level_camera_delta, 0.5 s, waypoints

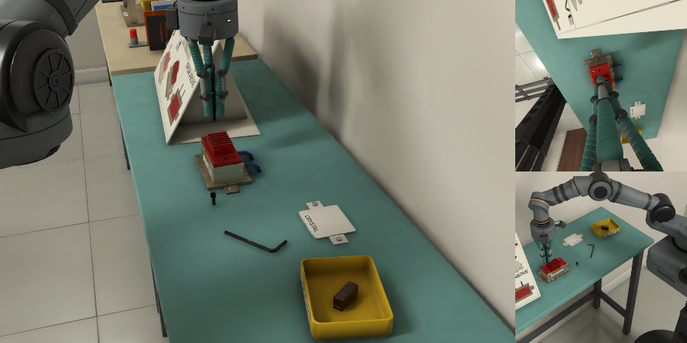R -90 438 1023, 0 100 -2, 71 1 70, 8. Base. Camera 550, -1 49 87, 100 2 0

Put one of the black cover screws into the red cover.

R497527510502497500492 B500500500
